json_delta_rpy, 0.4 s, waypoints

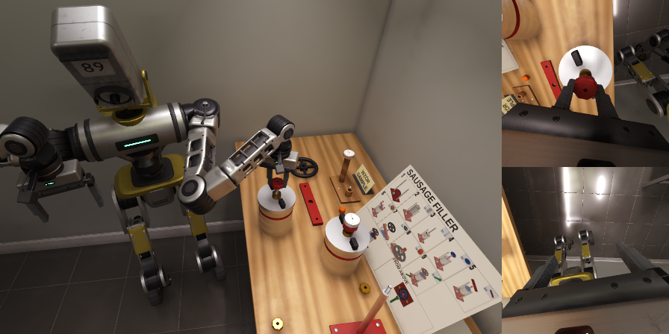R 295 -171 362, 0 0 -100, 0 -100 0, 110. L 278 380 222, 0 0 -100, -62 -78 0, 38. Base. Camera 864 66 891, -69 26 -67, 37 93 -1

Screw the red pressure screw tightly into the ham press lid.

{"right": {"position": {"x": -0.6, "y": -0.8, "z": -0.3}}, "left": {"position": {"x": 0.0, "y": 0.1, "z": -9.2}, "rotation": {"roll": -0.2, "pitch": -0.3, "yaw": -0.2}, "grip": 0.24}}
